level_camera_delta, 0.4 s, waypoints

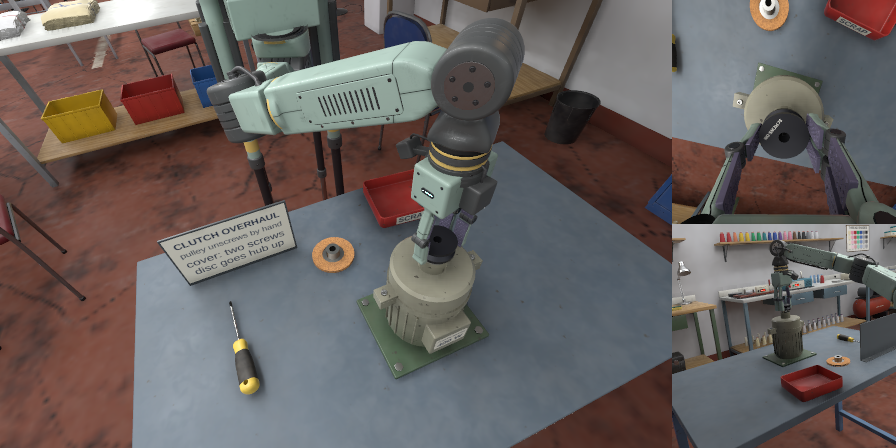R 119 382 305, 0 100 0, 80 0 60, 55. Base. Camera 628, -6 74 67, 100 8 0

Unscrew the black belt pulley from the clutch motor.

R500500500500528500515 B500500500
